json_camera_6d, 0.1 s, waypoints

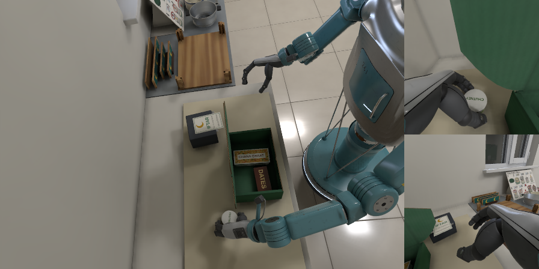R 193 -186 1028, -35 85 40, -76 -51 42, 58, tips 15 10 124, 21 83 125, 4 83 125. L 96 295 943, -3 -1 100, 91 -41 2, 62, tips 15 -9 124, 21 -86 126, 4 -85 125. Base. Camera 1001, -16 -49 -85
{"right": {"position": [0.193, -0.186, 1.028], "rotation": [-0.556, 0.161, -0.815, -0.756, -0.505, 0.416], "gripper": 0.058, "thumb": [0.015, 0.010, 0.124], "index": [0.021, 0.083, 0.125], "middle": [0.004, 0.083, 0.125]}, "left": {"position": [0.096, 0.295, 0.943], "rotation": [-0.411, -0.911, -0.026, 0.911, -0.412, 0.024], "gripper": 0.062, "thumb": [0.015, -0.009, 0.124], "index": [0.021, -0.086, 0.126], "middle": [0.004, -0.085, 0.125]}, "base": [0.000, 0.000, 0.000]}

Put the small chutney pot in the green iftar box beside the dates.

{"right": {"position": [0.193, -0.186, 1.028], "rotation": [-0.553, 0.164, -0.817, -0.760, -0.502, 0.413], "gripper": 0.058, "thumb": [0.015, 0.011, 0.124], "index": [0.021, 0.083, 0.125], "middle": [0.004, 0.083, 0.125]}, "left": {"position": [0.096, 0.294, 0.943], "rotation": [-0.411, -0.911, -0.026, 0.911, -0.412, 0.024], "gripper": 0.049, "thumb": [0.015, -0.016, 0.124], "index": [0.021, -0.081, 0.126], "middle": [0.004, -0.077, 0.125]}, "base": [0.000, 0.000, 0.000]}
